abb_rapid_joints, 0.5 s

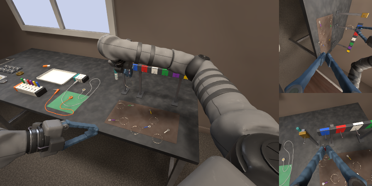R joints 85 42 -75 99 106 -142 -28, 634 -321 1070, 39 -47 -79, -77 -64 0, 3. L joints 63 44 -71 127 -114 51 -103, 422 -50 1019, 11 -84 -53, 19 -51 84, 0. Camera 92 -46 1437, 65 -41 -64, -54 -84 0
T_ROB_R: MoveAbsJ [85.3,41.5,-75.3,99.4,105.7,-142.1,-27.8], vmax, fine, tool0;
T_ROB_R: g_MoveTo 2.6;
T_ROB_L: MoveAbsJ [62.6,44.0,-70.5,127.0,-113.8,50.6,-102.6], vmax, fine, tool0;
T_ROB_L: g_MoveTo 0.0;

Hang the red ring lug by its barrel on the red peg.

T_ROB_R: MoveAbsJ [84.0,51.7,-74.8,108.8,106.7,-140.8,-28.5], vmax, fine, tool0;
T_ROB_R: g_MoveTo 0.0;
T_ROB_L: MoveAbsJ [62.6,44.0,-70.5,127.0,-113.9,50.7,-102.5], vmax, fine, tool0;
